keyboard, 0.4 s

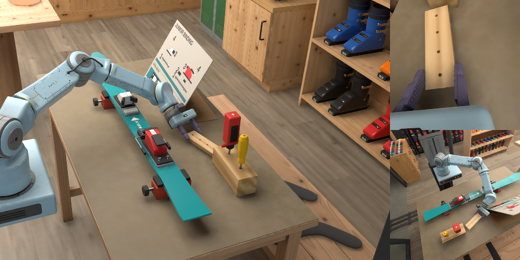R 24 1043 1558, 56 56 -61, -74 0 -67, 49. Base. Camera 1069, 3 55 84, 100 -5 0

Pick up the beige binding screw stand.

> a2 r79 s1 x9
